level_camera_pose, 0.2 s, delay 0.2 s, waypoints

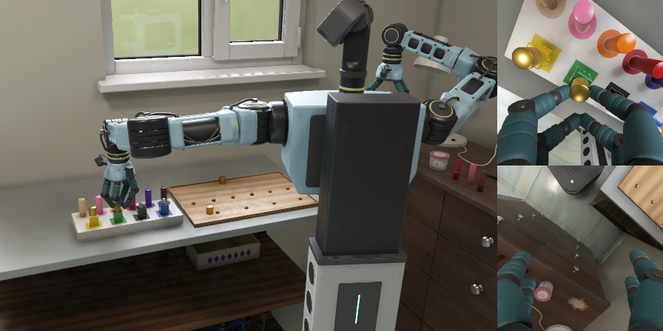R 459 430 1686, 0 100 0, -88 0 48, 112, tips 19 -66 131, 19 66 131, -19 66 131, -19 -66 131. L -349 677 1405, 0 100 0, 55 0 84, 16, tips 19 16 130, 19 -16 131, -19 -5 127, -19 5 127. Base. Camera 1552, 1 36 93, 100 -3 0
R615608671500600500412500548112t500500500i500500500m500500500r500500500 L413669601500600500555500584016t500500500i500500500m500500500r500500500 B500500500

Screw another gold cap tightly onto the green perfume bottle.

R615608672500600500412500547112 L408670599500600500599500485001t500476487i500538476m500526482r500474482
